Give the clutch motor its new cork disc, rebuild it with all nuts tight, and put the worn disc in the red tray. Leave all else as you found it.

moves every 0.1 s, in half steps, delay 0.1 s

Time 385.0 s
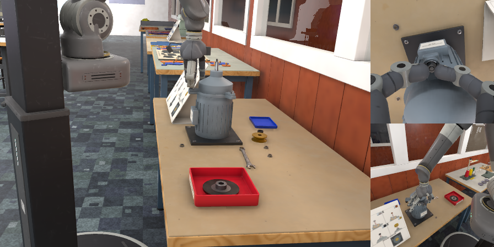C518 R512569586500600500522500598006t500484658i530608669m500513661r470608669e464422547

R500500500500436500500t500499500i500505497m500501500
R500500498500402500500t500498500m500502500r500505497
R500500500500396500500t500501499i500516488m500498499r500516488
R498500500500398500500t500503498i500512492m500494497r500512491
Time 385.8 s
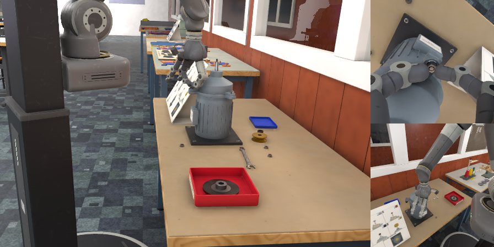C518 R512569586500600500437500578006t500483658i530616665m500513660r470618663e468422542

Rt500505497i500499500r500492505
R500500500500508500500r500492505
R500500500500540500500i500501500r500492505
R502502500500576500500r500492505e484500519
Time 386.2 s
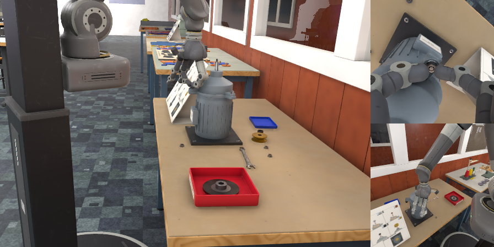C518 R512569586500600500438500579006t500483658i530606672m500513661r470607670e468422542

R502502500500596500500i500503498r500492504
R500500500500602500500i500499500r500495502
R500502498500604500500i500497502r500497501
R500502498500590500500t500504498i500498501m500493496r500498501
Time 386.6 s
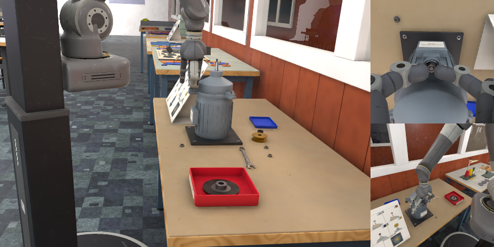C518 R512569586500600500501500600007t500483658i530608670m500513661r470598675e465422546

R500502500500516500500t500502499i500501499m500497498r500500501
R502502498500438500500t500499500i500502499m500501500r500499501
R502500498500402500500t500498500m500502500
R500500498500396500500t500502499i500518486m500498499r500525482
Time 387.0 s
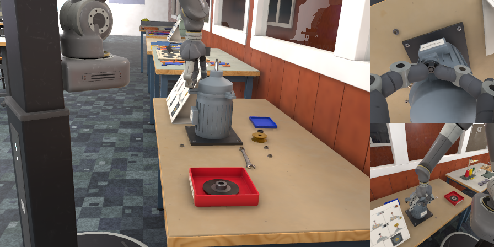C518 R512569586500600500524500597007t500483658i530606671m500513661r470599675e464422547

R498500500500400500500t500504498i500514489m500495497r500523484
R500500500500410500500t500505498i500508493m500493497r500513492
R500500500500446500500i500500499r500496503
R498500500500482500500i500497502m500493497
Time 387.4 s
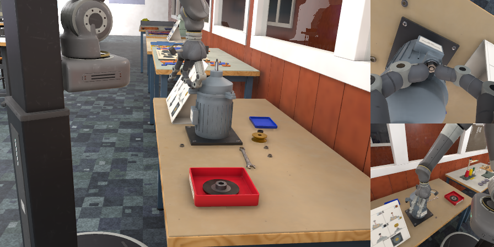C518 R512569586500600500443500582007t500483658i530618663m500514660r470619661e468422543

Rt500505498i500497502m500492496r500492506
Rt500505497i500498501m500491495r500492505
R500502500500506500500t500506497r500492505
R500502500500532500500i500505497m500490494r500497502
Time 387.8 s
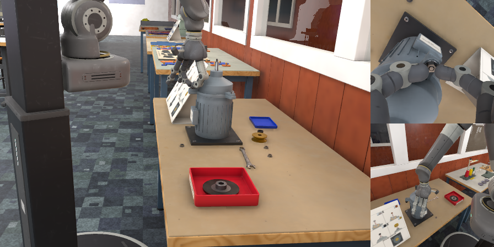C518 R512569586500600501436500577007t500483658i530610669m500513661r470611668e468422542

R500500500500560500500t500507496i500508494m500489494
R500500500500570500500i500509494m500488494r500502498e484500521
R500500500500572500500t500508496r500502498
R502500500500572500500m500488493
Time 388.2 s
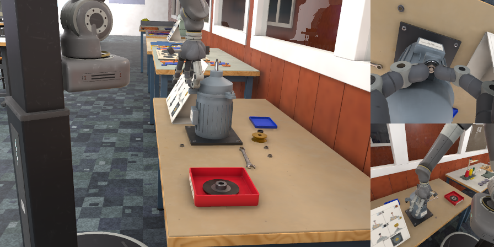C518 R512569586500600500469500595006t500484658i530610669m500513660r470607670e466422545

R502500498500572500500
R500500500500572500500t500509494m500485491r500500501
R500502500500566500500t500507496i500501499m500488494r500499501
R500502500500540500500t500503498i500501500m500496498r500499500
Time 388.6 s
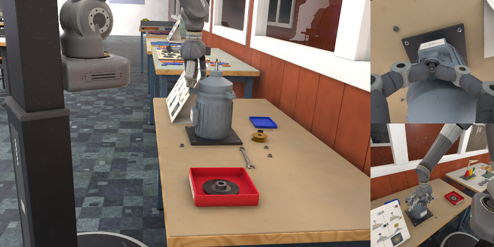C518 R512569586501600500525500597007t500483659i530614666m500513661r470609669e463422548

R500500500500504502500t500499500i500500501m500501500
R500500498500460502500t500498500m500502500r500499500
R500500498500424500500m500502500
R500500500500408500500
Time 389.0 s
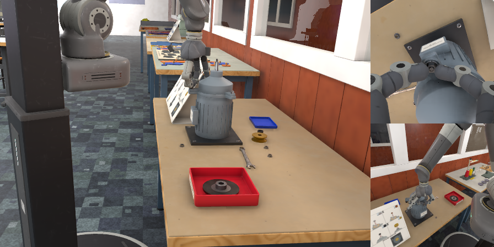C518 R512569586500600500529500596008t500483658i530614666m500514661r470608669e464422548

R500500500500404500500t500505499i500512490m500499499r500517488
R500500500500406500500t500506499
R500500500500416500500
R500500502500460500500t500500499
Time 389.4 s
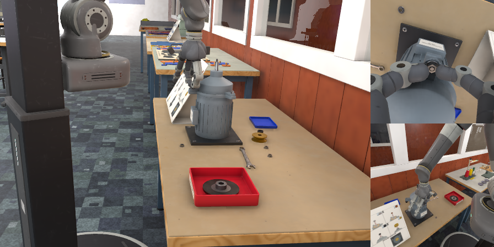C518 R512569586500600500458500591007t500484658i530619662m500514660r470620661e467422544

R500500504500508500500t500505496i500501499m500490495r500499501
R500500502500536500500t500511492i500497502m500481489r500495504
R500500502500550500500t500516489i500493506m500476484r500492507
R500500500500554500500t500516490i500492506r500492506
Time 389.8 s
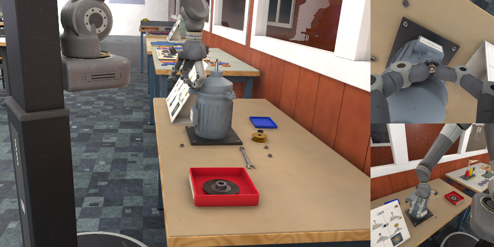C518 R512569586500600500452500588007t500484658i530620661m500514660r470623659e468422544

R498500500500548500500t500513492i500496503m500482489r500495504
R498500500500528500500t500504498i500502498m500494497r500501499
Rt500499500m500501500r500506496
Rt500497500i500505496m500503500
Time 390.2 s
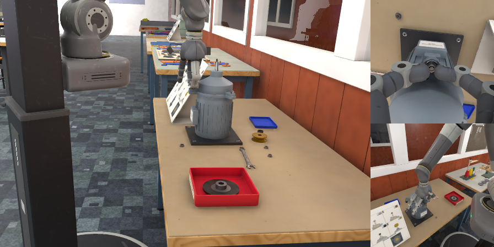C518 R512569586500600500483500598006t500484658i530613667m500513660r470616665e466422545

Rt500496500m500504500
Rt500495500m500505500
Rt500496500i500504497r500502498
Ri500505496m500503501r500503497
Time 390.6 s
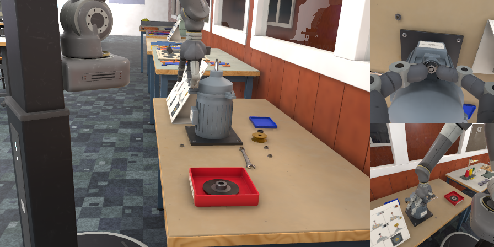C518 R512569586500600500484500599012t500481658i530618663m500516660r470620661e466422546

Ri500505496r500504496
R502500500i500503497
hold
Ri500502498
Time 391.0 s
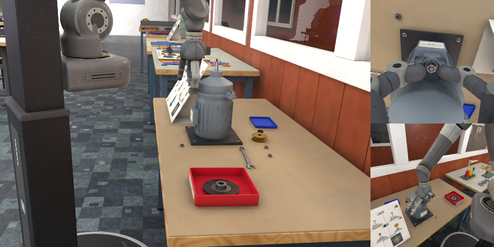C518 R512569586500600500484500599017t500479658i530622659m500519660r470620661e466422546

Ri500504496
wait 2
Rt500505500i500503497m500495500
hold
Rt500505500m500494500
Rt500504500m500494500
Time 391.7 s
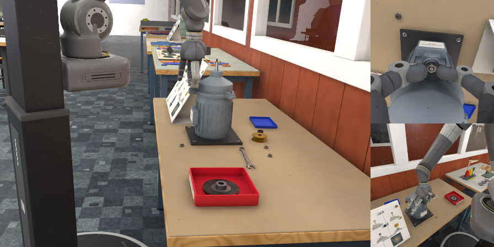C518 R512569586500600500484500599010t500482658i530621661m500515660r470620661e466422546

Rt500504500m500494500
Rt500501500m500499500
Rt500502497i500503497m500494496r500504497
Rt500502497i500502498r500502498
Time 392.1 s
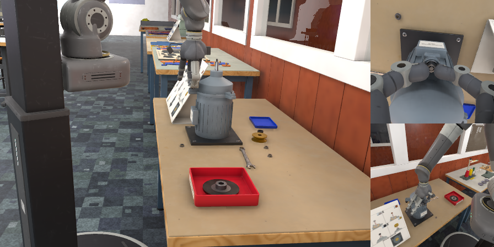C518 R512569586500600500484500599006t500484659i530620661m500513661r470620661e466422545

R500500498500518500500t500504498i500501499m500493497r500501499
R500500498500550500500t500504498i500501499m500493497r500499501
R500500498500572500500t500505498i500501499m500492497r500496503
R502500498500576500500i500501499m500491495
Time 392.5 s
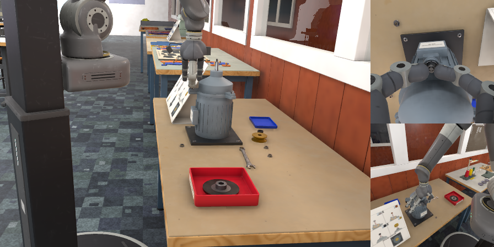C518 R512569586500600500509500600007t500483658i530618663m500513661r470621660e465422546

R502502498500558500500t500503498i500501499m500495497r500499501
R500502498t500500499m500499500r500503497
R500502498500482500500t500499500m500501500e498500502
R500500500500440500500t500497500m500502500r500501499
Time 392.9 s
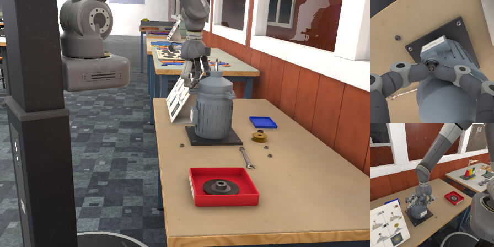C518 R512569586500600500539500592008t500483658i530615665m500513661r470620661e464422548

R498500500500414500500t500498500r500504497
R500500500502404500500t500499500
R500500500502404500500t500506499i500510492m500494499r500507494
R498500500500408500500
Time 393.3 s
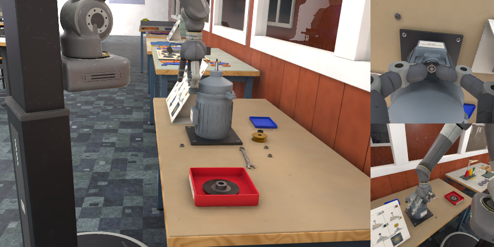C518 R512569586500600500484500599011t500481658i530615665m500515661r470620661e466422546

R498500500500436500500m500494499
R500500500500486500500t500503498m500495497r500501499
R500502500500524500500t500509494i500499500m500485491r500497503
R500502500500544500500t500514490i500495504m500477484r500493506
